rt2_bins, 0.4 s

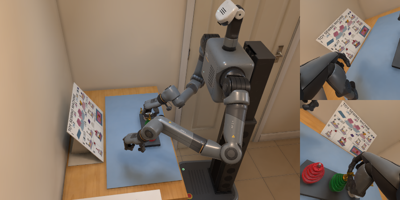R 439 -25 122, 9 -6 -99, 98 -16 10, 0, tips 16 32 108, 24 53 110, 6 45 64, -14 43 57. L 537 248 151, 0 0 -100, -90 44 0, 29, tips 17 -15 108, 27 -77 109, 6 -44 74, -13 -40 67. Base. Camera 542 1134 1181, -7 -78 -63, -100 8 2

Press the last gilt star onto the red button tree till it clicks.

0 131 118 152 129 130 131 228 129 125 128 129 137 127 128 127 134 128 127 132 128 128 128 128 128 128 178 128 128 128 128 128 128 128 128 128 128 128 128 128 128 128
